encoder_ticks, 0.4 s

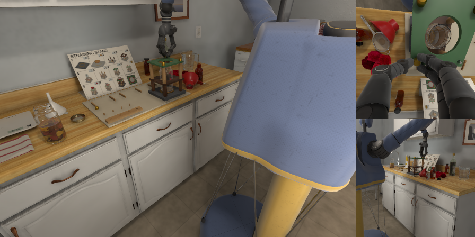R joints 139 38 -125 108 -73 37 80, 711 -232 1162, -1 7 -100, 26 96 7, 6, tips 0 -15 176, 15 12 178, -15 15 178. Torso joints 623. Base. Camera -36 776 1426, 48 -71 -52, -84 -54 -2
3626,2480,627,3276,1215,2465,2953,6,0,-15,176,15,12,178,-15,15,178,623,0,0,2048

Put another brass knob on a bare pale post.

3623,2481,629,3277,1215,2462,2953,0,0,-3,171,15,3,174,-15,5,174,623,0,0,2048
